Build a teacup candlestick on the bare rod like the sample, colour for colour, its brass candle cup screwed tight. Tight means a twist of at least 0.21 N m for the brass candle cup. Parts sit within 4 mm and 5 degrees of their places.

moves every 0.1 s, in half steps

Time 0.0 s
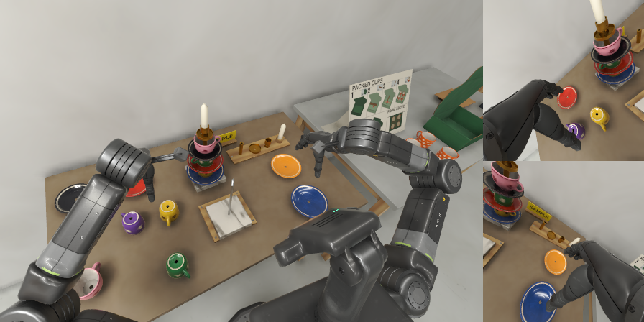C550 R567641369500600500467500594096t515488623i521606624m504606625r487607622l472604602e648623344 L450639341500600500534500406096t515512623i521394624m504394625r487393622l472396602e425633260

R501498498 L501498498
Lm500502500
Li498500500m500519499r500511501l500502501
Li496500500m500544485r500542494l502524507
Li495500500m501556462r502564467l506554496
Lm502542456r503552448l507562468
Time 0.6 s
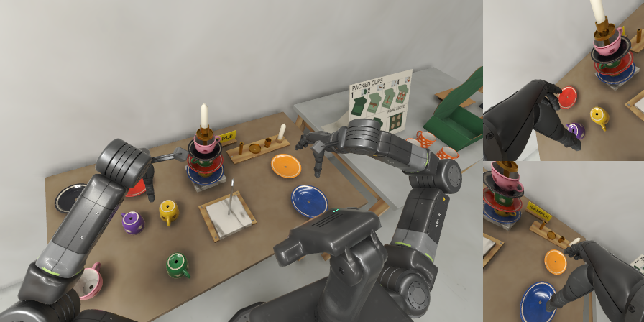C550 R566641369500600500466500594096t515488623i521606624m504606625r487607622l472604602e648623344 L450639341500600500534500406076t515512623i517395624m505447600r488449604l476436606e425633260

Li498500500m502519468r502524453l504539454
Lm501504487l502512463
Lm501501494l500499483
Lm500500495r500500498
Rm500498500 Lr500500498
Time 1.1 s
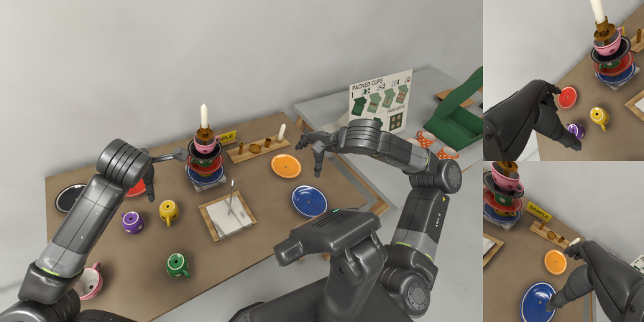C550 R566641369500600500466500594096t515488623i521606624m504606625r487607622l472604602e648623344 L450639341500600500534500406071t515512623i516395624m506457575r490460567l478461561e425633260

Ri498500500m500481499r500489501l500498501 Lr500500499l501500499
Ri496500500m500456485r500458494l502476507
Ri495500500m502444462r502436467l506446496
Rm502458456r503448447l507438468
Ri498500500m502481468r502475456l504462454
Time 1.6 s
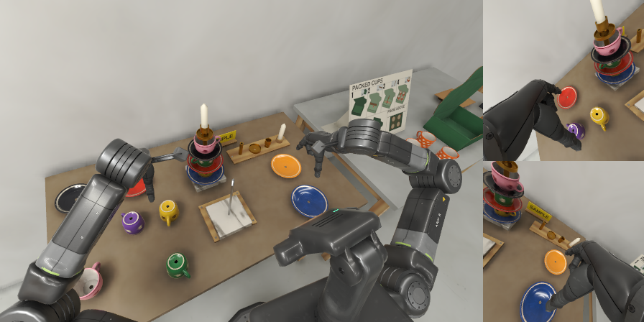C550 R567641369500600500466500594072t515488623i516604624m506545586r490540581l478542587e648623344 L450639341500600500534500406071t515512623i516395624m506456574r490460566l479461560e425633260

Rl502488462
Rm500499494l500500484
Ri500499500m500500495r500501495l501500494
R504500497t500506501i499494501 L511500496t500494501i500505501
R507504499499500502500t500511501i499489501 L523506489501500498500t500489501i500511501
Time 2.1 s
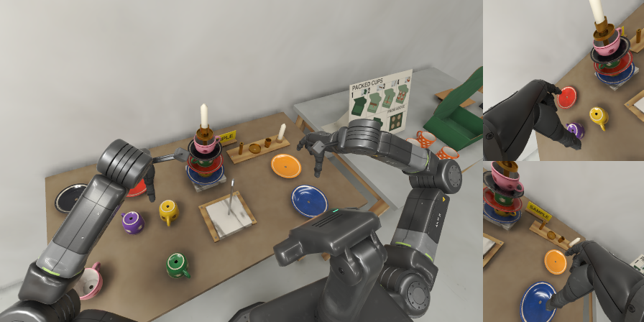C550 R567641369500600500466500594066t515491624i515601625m506543574r490540567l479539560e648623344 L451639340500600500534500406066t515509624i516398625m506456574r490460566l479461560e425633260

R513510500500500504500t500512501i500485501 L544514481503500495500t500489501i500511501
R516514499499500506500t500513500i500486500 L566524473504500491500t500487500i500512500
R522520499498500508500t500513500i500487500 L583530469503502488500t500487500i500513500
R526526501495500511500t500513500i500495500 L594534465504502486500t500487500i500513500
R532532502494502513500t500506500i500494500 L598536462504500486500t500493500i500507500l500500499
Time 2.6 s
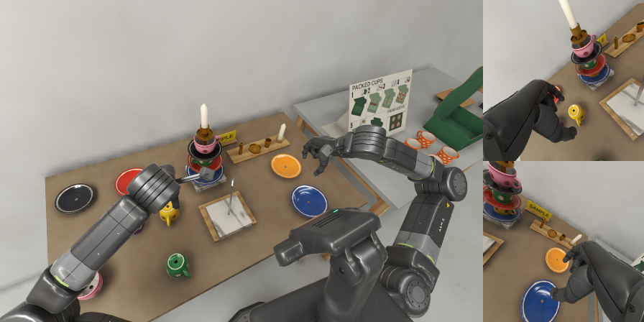C550 R571646369493600498467500594037t515511624i515583625m506543574r490540567l479539559e655628341 L470647333509600503533500406037t515489624i516418625m506456574r490460566l479461560e424635259

R535538501496502514500t500505500 L598536460504500486500t501481498i501518498m500500498r500499498l500500498e501502507
R538540500496502514500t500503500i500494500 L595534463504502486500t500497500i500502500m500500501r500499500l500500499e502498510
R538540500495500515500t501517498i502483498m500500498r500500497l500501498 L595536463504502486500t500488499i500513499m500500499r500500499
R538540500495500515500t500501500i500498500m501500500r500500499l500500501 L597538464504502486500t499506501i499493501m500500501r500500501l500500501
R539542503495502515500i500504500m500500501l500500501 L599538467504502486500
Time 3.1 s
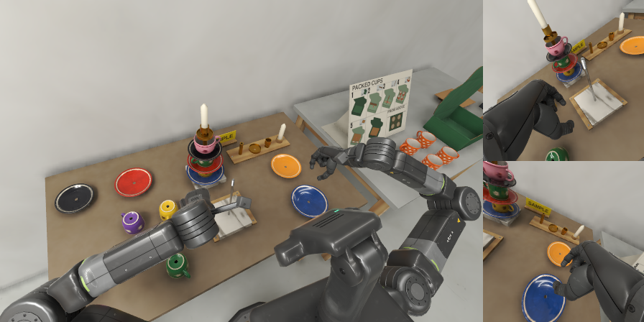C550 R580657370481598494467500595023t516520624i516572625m506543573r490540565l479539559e668638332 L494656325520598507533501405023t515480624i515427625m506457574r490460566l478461559e425635263

R539542503495502515500r500500501 L600538476503502484500
R539540503495500515500 L598540489503500484500
R538540500495500515500 L599542505505500485500
R538542500495502515500 L598542517505502485500e550502590
R537542502495502515500 L591540532505502485500
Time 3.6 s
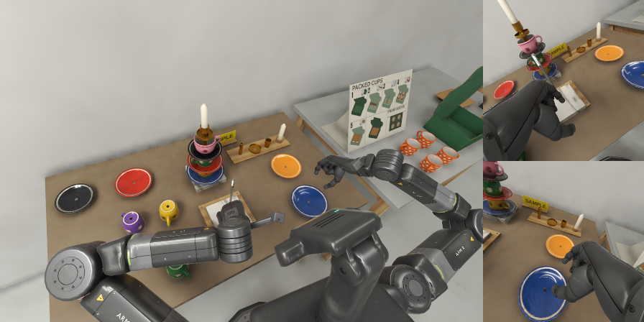C550 R589668370468594490469500595031t515515624i515579625m506543575r490540566l479539560e679646318 L520667325532594510532500405031t515485625i515421625m506457574r490459566l478461559e434635282

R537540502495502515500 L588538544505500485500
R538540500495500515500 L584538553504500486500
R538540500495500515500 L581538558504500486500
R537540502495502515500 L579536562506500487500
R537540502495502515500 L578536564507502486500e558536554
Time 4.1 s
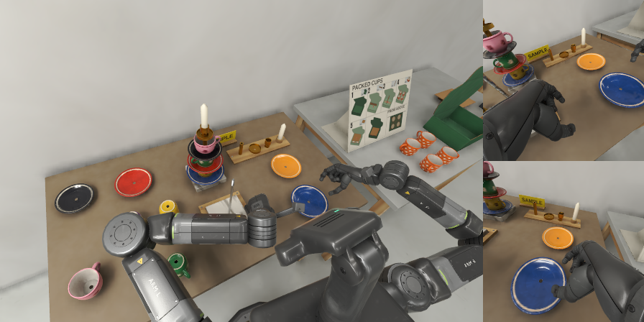C550 R598679371455588486469500595031t515515624i515579625m506543575r490540566l479539560e685649304 L541677340543590513531499405031t515485625i515421625m506456574r490459566l478461559e449642302

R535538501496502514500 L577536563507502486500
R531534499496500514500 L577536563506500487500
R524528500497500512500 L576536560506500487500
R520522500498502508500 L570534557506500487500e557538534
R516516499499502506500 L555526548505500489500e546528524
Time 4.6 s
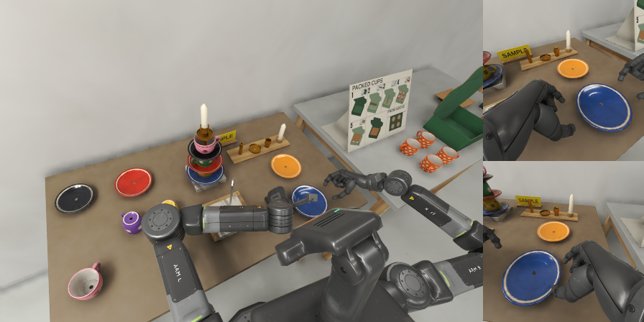C550 R605687372447583484470500595031t515515624i515579625m506543575r490540566l479539560e688650295 L561686355552584516530500405031t515485625i515421625m506456574r490459566l478461559e464652313

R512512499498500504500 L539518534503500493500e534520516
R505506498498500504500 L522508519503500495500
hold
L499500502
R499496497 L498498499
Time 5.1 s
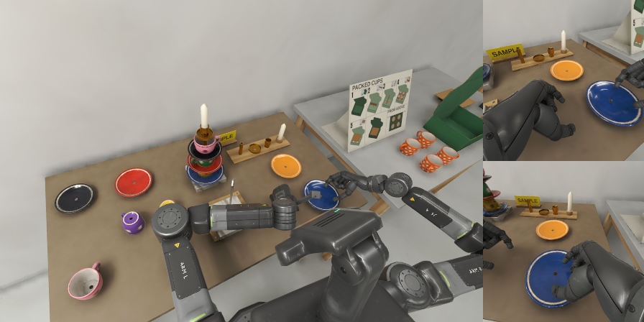C550 R606688372445582483470500595031t515515624i515579625m506543575r490540566l479539560e688650294 L566688359555582517530500405031t515485625i515421625m506456574r490459566l478461559e468655315

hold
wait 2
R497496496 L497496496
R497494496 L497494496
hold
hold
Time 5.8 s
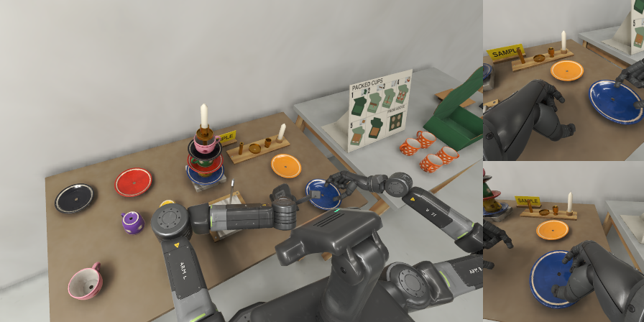C550 R606688371445582483470500595031t515515624i515579625m506543575r490540566l479539560e688650294 L565688359555582517530500405031t515485625i515421625m506456574r490459566l478461559e468655315

hold
R506488501 L511498492
R517478506 L527498489
R536466517 L552498485
R550464526 L568498492e569496523
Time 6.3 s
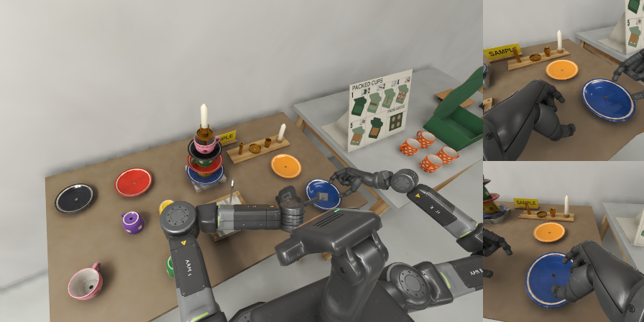C550 R611683374445582483470500595031t515515624i515579625m506543575r490540566l479539560e688650293 L572688357555582517530500405031t515485625i515421625m506456574r490459566l478461559e473655317

R557488529e499508502 L563496521e565494522
R555518528 L545496550e550494515
R543532522 L525498554
R526522515 L513496539
R512512503 L502496519
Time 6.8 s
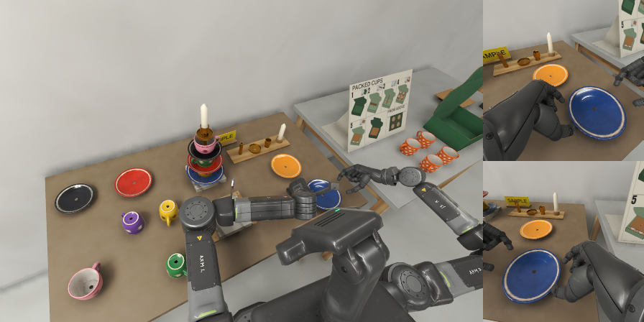C550 R622687380445582482470500595031t515515624i515579625m506543575r490540566l479539560e688651293 L581688367555582517530500405031t515485625i515421625m506456574r490459566l478461559e484654320

hold
hold
hold
R498510499 L499512497
R498524499 L501526498
R498536499e500510504 L501538498
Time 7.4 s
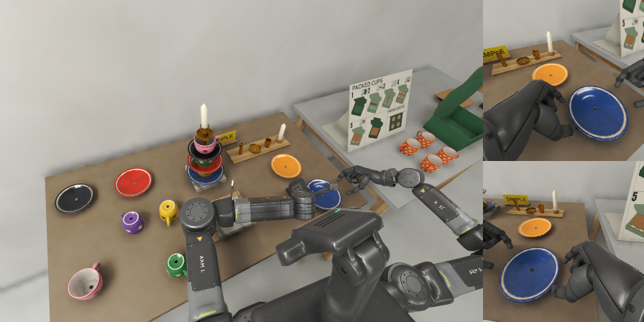C550 R622690380445582483470500595031t515515624i515579625m506543575r490540566l479539560e688651293 L581690367555582517530500405031t515485625i515421625m506456574r490459566l478461559e485656320

R496536498e500520504 L501536498
R491526496e500520504 L504530500
R487516494 L510516502
R486504493 L513504502
R487500494 L511500501
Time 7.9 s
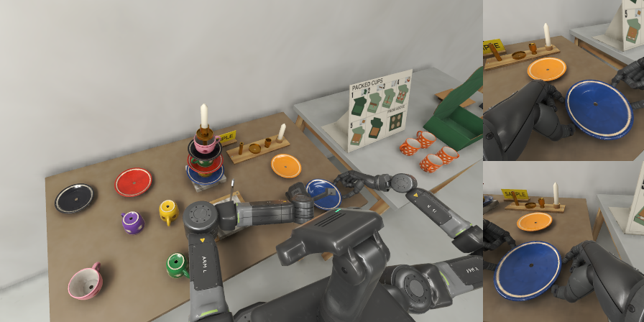C550 R620697379445582483470500595031t515515624i515579625m506543575r490540566l479539560e688654294 L583697368555582517530500405031t515485625i515421625m506456574r490459566l478461559e486660320

R489496495 L510498502t500501500
R489496495 L508496502
R491488496 L507488499
R493476497 L505478498t502500500
R495462496 L504462497e506474505
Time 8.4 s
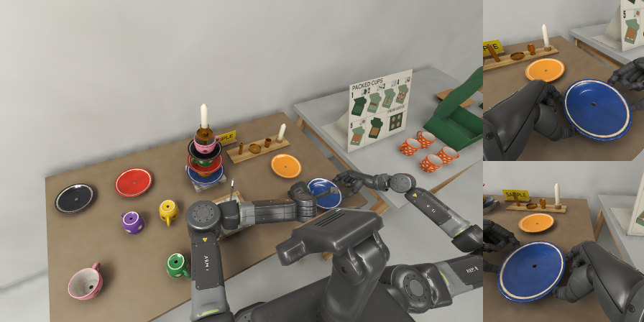C550 R619695379445582483470500595032t514514624i515579625m506543575r490540566l479539560e688654294 L585695368554582517530500405032t513486624i515421625m506456574r490459566l478461559e488659320

R495454496t502500500 L502452496
R497456496i500500501 L502454496t503499500
R497464496t503501500 L501464498
R497478496 L501478498t503499500
hold
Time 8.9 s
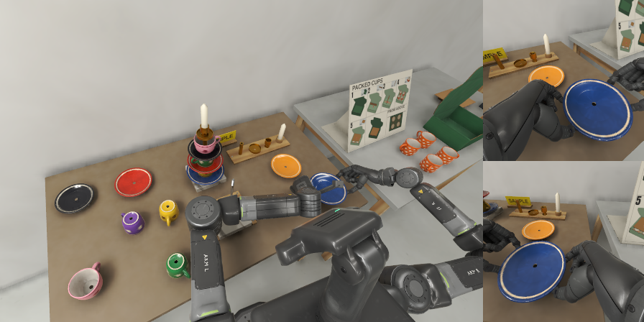C550 R619687379445582483470500596033t514514624i515580626m506543575r490540566l479539560e688654294 L585687368555582517530500405032t514486624i515421625m506456574r490459566l478461559e488654321

Rt503501501 Lt504499500
hold
Ri501498500 Li501500500
hold
R497486496t502501500 L501486498
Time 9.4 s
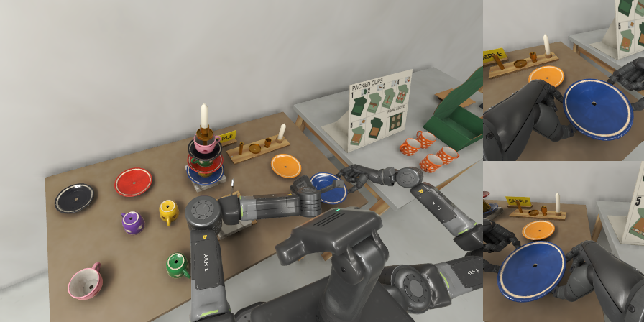C550 R619687379445582483470500595033t515514625i515580626m506543575r490540566l479539560e688654294 L585687368555582517530500405032t515486624i515420625m506456574r490459566l478461559e488654321

R495472496i500498499 L499472497e504472500
R481454493t502501499 L487452494e490444498
R464438487i500498499 L468436487i500501500e472448493
R443430480 L445430481e454466489
R427428477 L431428477t502499500
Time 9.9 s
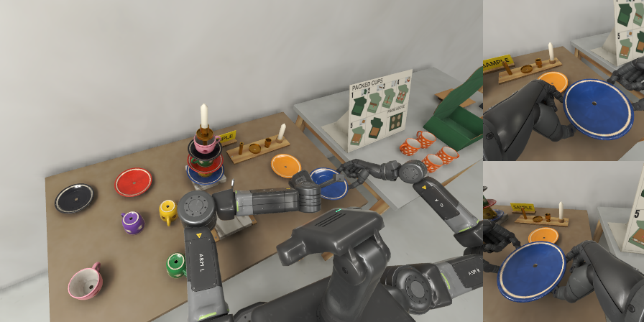C550 R613676377445582483471500596032t516514624i515579625m506543575r490540566l479539560e687653297 L579676367555582517530500405032t516486624i515420625m506456574r490459566l478461559e483645320

R420432473t501501500 L423430475
R420432473 L422430474
R418434472i501499501 L420432473t501499500
R418436472 L420432473e431468463
R418438472 L418434472e431468459
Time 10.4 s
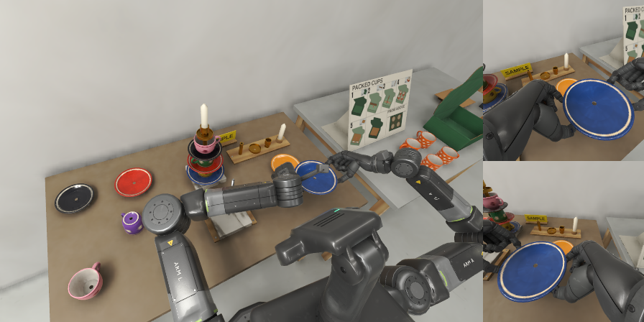C550 R593660371445582483471500596032t516514624i515579625m506543575r490540566l479539560e684649308 L560660361555582517530500405032t515486624i515420625m506456574r490459566l478461559e465639313

R417436474 L418434472e435470456
R415440473i501499500e461462568 L416436471
R415440473t500501501e457456564 L416438471i501501500
R414444471e453450562 L414440471
R413448470e446448563 L413446470e440494445
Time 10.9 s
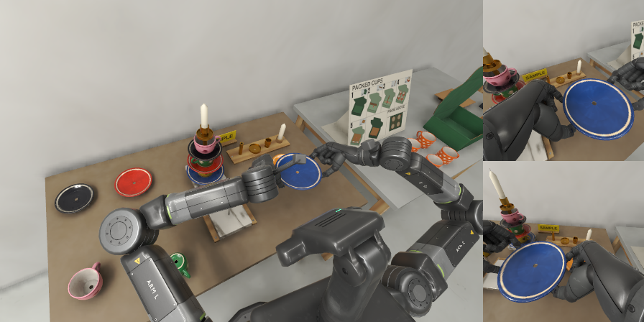C550 R573645365445582483471500596032t515514625i515579626m506543575r490540566l479539560e674639324 L539646355555582517530500405032t515486624i515421625m506456574r490459566l478461559e449633300

R410452471e441448560 L410448471
R409454473e431444558 L410452471t501498500
R407454472 L408452470i500501500
R409460468 L409456468
R406460469t500501499 L407456467
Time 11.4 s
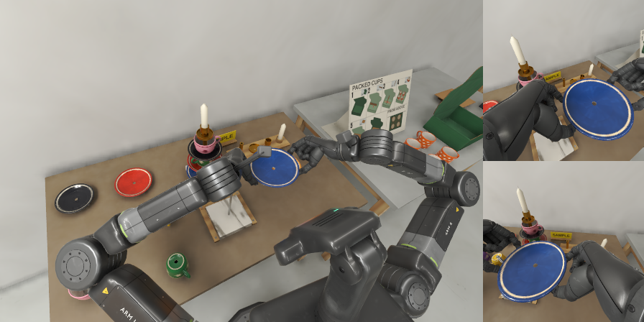C550 R550635359445582483470500596032t515514625i515579626m506543575r490540566l479539560e658625338 L517635348555582517530500405032t515486624i515421625m506456574r490459566l478461559e435634285

R407462472 L407460467
R406464469e411444529 L406464469
R406470469e415444520 L406466469
R422492474 L421490471i500502501
R445524481 L443520480
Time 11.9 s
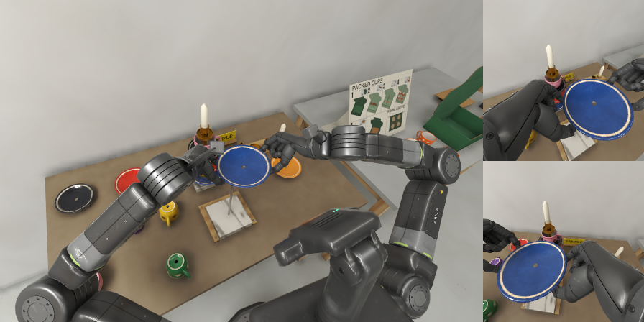C550 R527628352445582483470500596031t515515624i515579626m506543575r490540566l479539560e637612345 L494628341555582518530500405032t515486624i515421625m506456574r490459566l478461559e427637269

R471542491t501500500 L470542488
R490542498 L491540496
R501524498 L501524498
R504510497t500499501 L504508497i501501499
R504500497
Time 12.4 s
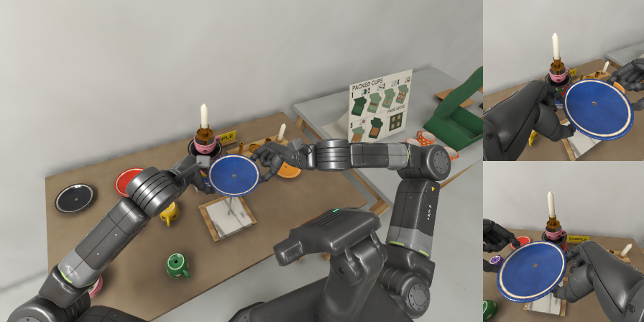C550 R523636351445582483470500596032t515515624i515579626m506543575r490540566l479539560e634614347 L490636340555582517530500405031t515486624i515421626m506456574r490459566l478461559e424642263

hold
hold
R500506500i500499500 L502506501
R499514502t501501499 L499514502
R499518502 L499518502t501499501
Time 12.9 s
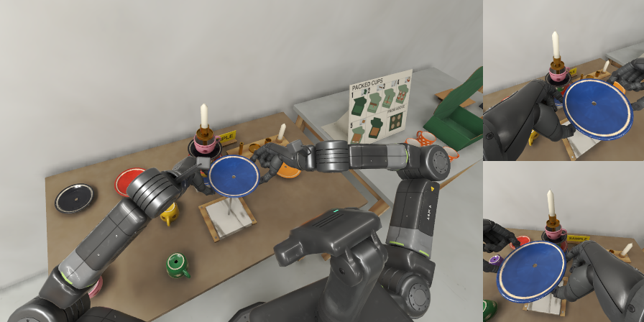C550 R523637351445582483470500596032t515514625i515579626m506543575r490540566l479539560e634615347 L490638340555582517530500405031t515485624i515421625m506456574r490459566l478461559e424643263

R500514500i500500499 L500514500
R503514499 L503514499
R504514497 L504512497
L503508499t500500499i500499500
hold
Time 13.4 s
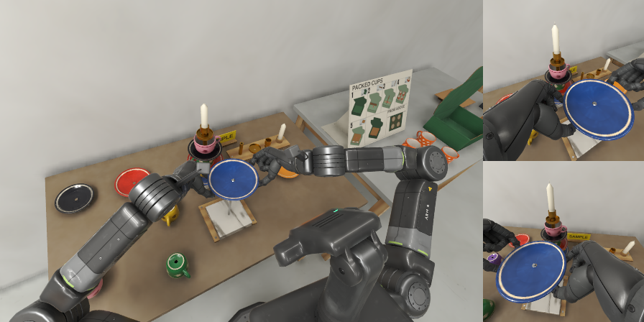C550 R523641351445582483470500596031t515515624i515579625m506543575r490540566l479539560e634617348 L490641340555582517530500405031t515485625i515422625m506456574r490459566l478461559e423645261

Ri500501501
Rt500500501
hold
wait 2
R503498499 L505498498
R504498500
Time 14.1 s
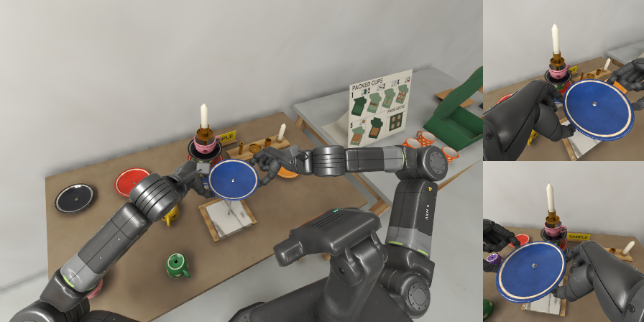C550 R523641351445582483470500596032t515514625i515580626m506543575r490540566l479539560e635617348 L490642341555582517530500405031t515485624i515421625m506456574r490459566l478461559e423645261

Rt500500499i500499500 Lt500501500
hold
L503496499
hold
R501506498 L503504499
R501518498 L503518499
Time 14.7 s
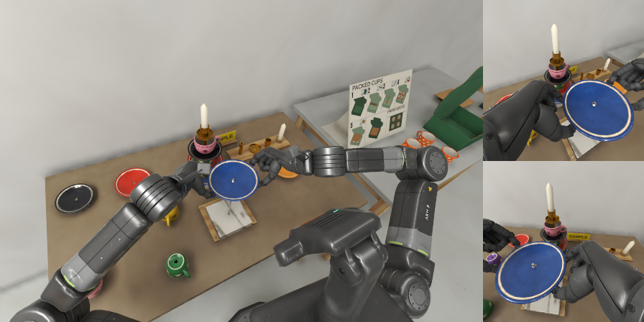C550 R523642351445582483470500596032t515514624i515579626m506543575r490540566l479539560e635617348 L490642341555582517530500405032t515486624i515421625m506456574r490459566l478461559e423645261

R501538498t501501500 L501538498i500500501
R501554498e503520508 L501556498e493520477
R502568496e502526510 L501568498t501499500
R504570497e501530512 L503570499
R503572499t501501501e499534515 L503570499
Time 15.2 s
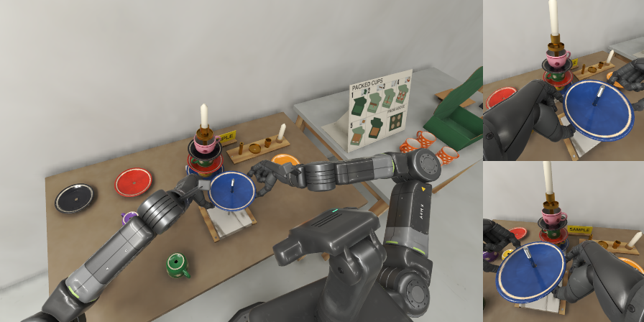C550 R523657351445582483470500596032t515514624i515579626m506543575r490540566l479539560e635623350 L490658341555582517530500405032t515486624i515420626m506456574r490459566l478461559e422650256

R501572498 L503570499
R501576498 L501576498i500500499
R501570498 L501570498t501499501
R504572497 L502572496
R503572499 L504572497e501520483
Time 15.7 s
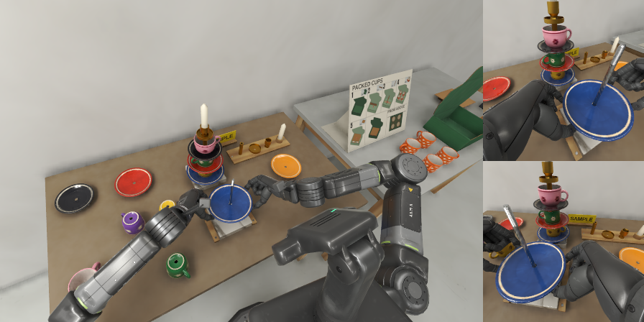C550 R523676351445582483470500595032t515515625i515579626m506543575r490540566l479539560e635633353 L490676341555582517530500405032t515486625i515420625m506456574r490459566l478461559e421658251

R501568498 L503568499i500501500e502518486
R501560498t501500499 L503560499
R501550498 L501550498t501499499
R501534498 L501532498
R501518498 L501518498
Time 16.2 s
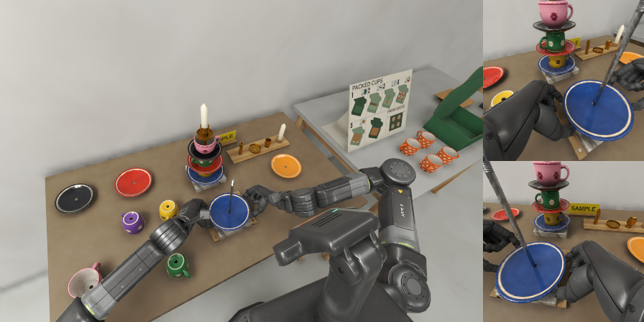C550 R523689351445582483470500595032t515515624i515579626m506543575r490540566l479539560e634642355 L490689341555582517530500405031t515485624i515421625m506456574r490459566l478461559e422662247

L503506499
Lt501500500
Ri501500499
hold
R503498499t500500501 L501496498
R510498502 L491496496t502500500
R518496504 L481494493
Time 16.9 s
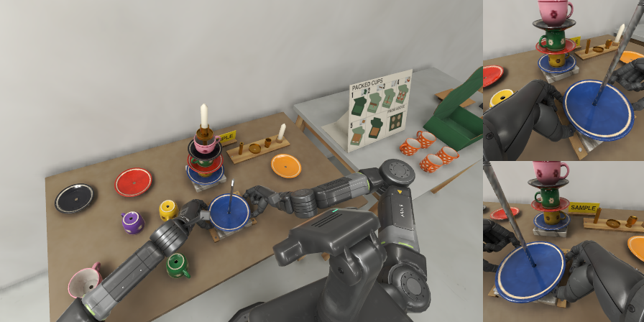C550 R524690351445582483470500595032t515514625i516579625m506543575r490540566l479539560e634642355 L490690340555582517530500405032t515486624i515421625m506456574r490459566l478461559e421662247

R522494504i500500501 L476486491
R522490504 L477476492t500503500i500497500
R520478505 L483458494500510500500t499509500i500491500
R517464506e521472488 L487446498499522502500t498514500i500486500
R517450506 L484450506499530502500t499511500
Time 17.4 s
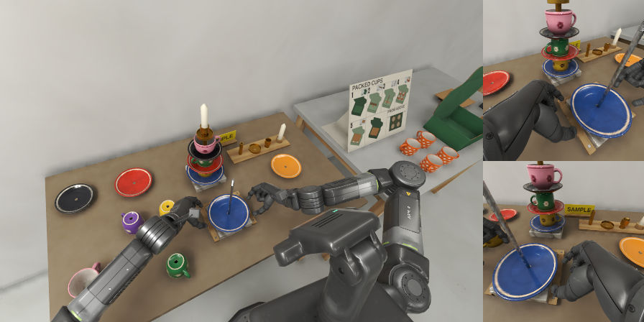C550 R528686353445582483470500596032t515515625i516579626m506543575r490540566l479539560e640640353 L484683339556582513524500403043t516493624i515413625m506456574r490459566l478461559e421658243

R518440504500502500500 L475464510500536500500
R520428505500506500500 L465478514500538500500
R521420508501506498500 L457486515500538500500
R521416508500506500500 L453490515500538500500
R521414508500506500500 L452492517502538501500
